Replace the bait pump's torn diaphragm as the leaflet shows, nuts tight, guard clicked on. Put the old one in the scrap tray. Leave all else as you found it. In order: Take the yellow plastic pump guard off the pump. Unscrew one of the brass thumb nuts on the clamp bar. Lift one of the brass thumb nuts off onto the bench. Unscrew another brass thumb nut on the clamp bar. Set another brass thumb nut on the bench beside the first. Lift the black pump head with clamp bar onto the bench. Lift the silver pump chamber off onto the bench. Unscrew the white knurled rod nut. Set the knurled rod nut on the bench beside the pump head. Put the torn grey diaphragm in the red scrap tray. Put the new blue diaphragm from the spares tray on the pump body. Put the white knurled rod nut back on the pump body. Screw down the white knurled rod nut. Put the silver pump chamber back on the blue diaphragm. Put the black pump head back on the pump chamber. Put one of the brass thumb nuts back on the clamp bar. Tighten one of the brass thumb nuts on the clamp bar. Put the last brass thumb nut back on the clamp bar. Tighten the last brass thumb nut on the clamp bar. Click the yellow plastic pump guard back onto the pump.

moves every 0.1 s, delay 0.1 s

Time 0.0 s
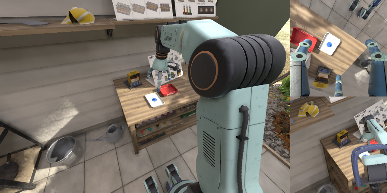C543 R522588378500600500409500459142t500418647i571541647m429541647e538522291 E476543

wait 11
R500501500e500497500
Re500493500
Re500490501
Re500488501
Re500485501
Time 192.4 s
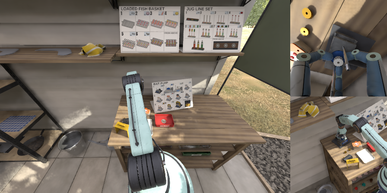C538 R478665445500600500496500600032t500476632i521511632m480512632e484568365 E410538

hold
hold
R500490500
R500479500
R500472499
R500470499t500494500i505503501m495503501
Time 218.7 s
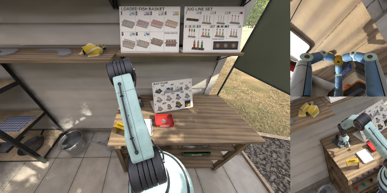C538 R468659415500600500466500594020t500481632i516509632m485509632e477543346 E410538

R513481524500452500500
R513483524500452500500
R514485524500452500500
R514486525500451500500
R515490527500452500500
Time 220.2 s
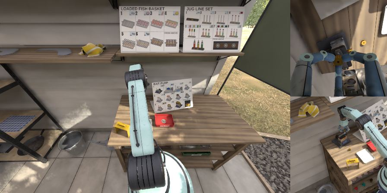C538 R486644447500600500435500424019t500481632i515509632m485509632e489561362 E410538

R501507499i497498498
R502513498
R502512498
R501509499
R500507500
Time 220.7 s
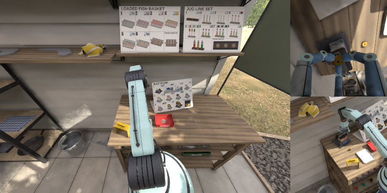C538 R487648446500600500434500424020t500481632i516508632m485509632e489561362 E410538

R500506500
hold
R500504500t500503499i495498498m505498498
Rt500504498i495498497m505497497
Ri494498497
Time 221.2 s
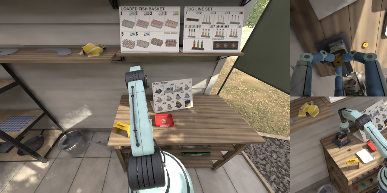C538 R487650446500600500434500425019t500481631i516508631m485509631e489562363 E410538

R500502500
R500499500m505497498
R500495500
R499495501t500503499i496498498m505497498
R498498502t500502499i497498499m504498498
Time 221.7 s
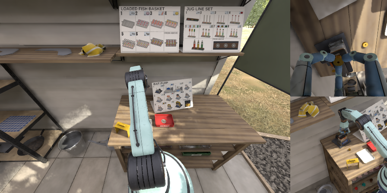C538 R487650446500600500434500425019t500482631i515509631m485509632e489562362 E410538

R499502502
R500504501
R500504501
R500504500
R500503500
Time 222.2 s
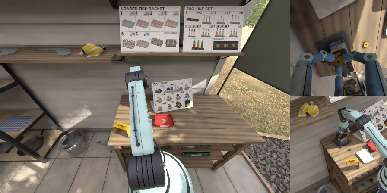C538 R486650447500600500434500425020t500481632i516509632m485509632e489563363 E410538

hold
hold
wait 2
R500500500i496498497m505497497
R500500500500504500500t500503498i495498497
R500500500500523500500
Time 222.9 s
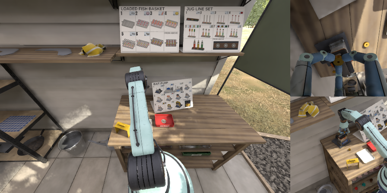C538 R486651447500600500434500425020t500481632i515509632m485509632e489563363 E410538

R500500500500543500500
R500500500500552500500t500504498i495497497m505496497
R500500500500554500500i494497496m506496496
R500500500500555500500t500505498i493497496m507495496
R500500499500555500500t500505497m508495495
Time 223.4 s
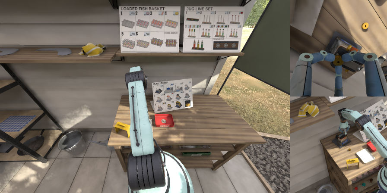C538 R486651447500600500401500489019t500482631i515508631m485509632e489563363 E410538

R500499499500555500500
R500499500500554500500
R500499500500555500500i493496496
R500499499500554500500
R500500499499555500500
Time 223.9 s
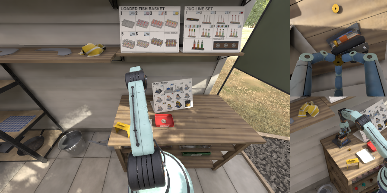C538 R486651447500600500439500579019t500482631i515509631m485509632e489563363 E410538

R500499499499554500500
R500499499500554500500
R500499499500554499500
R500499499500555499500
R499500499500554500500
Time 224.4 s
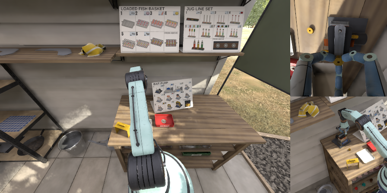C538 R486651447500600500537500593019t500482631i515509631m485509632e489563363 E410538

R499499499500554500500
R500499499500554500500
R499499499500554500500
R499499499500555500500
R499499499500555500500
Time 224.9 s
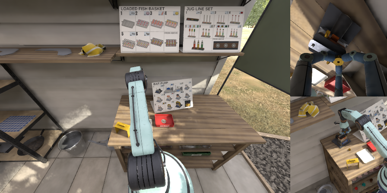C538 R486651447500600500599500517019t500482631i515508632m485509632e489563363 E410538

R499499499500555500500
R499499500500555500500
R499499500500555499500t500503498i494498497m505496497
R499499500500555499500t500501499i498499499m502498499
R499499500500547500500t500499500i501501500m499501500
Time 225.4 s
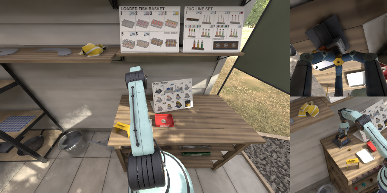C538 R486651447500600500565500424019t500482631i516508632m485509632e489563363 E410538

R500500500500509500500t500497500i503502500m497502500
R500500500500468500500t500497500
R500500500500449500500
R500500500500446500500m498501500
R500500500500446500500
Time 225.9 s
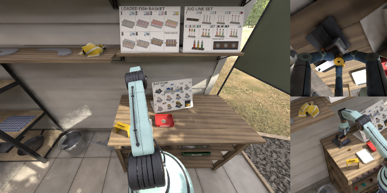C538 R486651447500600500569500427026t500478632i518510632m483511632e489563363 E410538

R500500500500445501500t500499501i501501501
R500500500500446501500m499500501
R500500500500446500500
R500500500500446500500
R500500500500446500500
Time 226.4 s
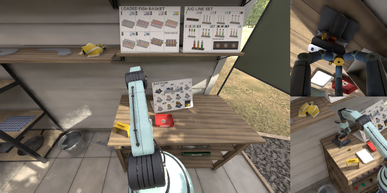C538 R486651447500600500598500521029t500477633i519511633m481512633e489563363 E410538

R500500500500446500500
R500500500500445500500
R500500500500445501500
R500500500500445501500
R500500500500444500500
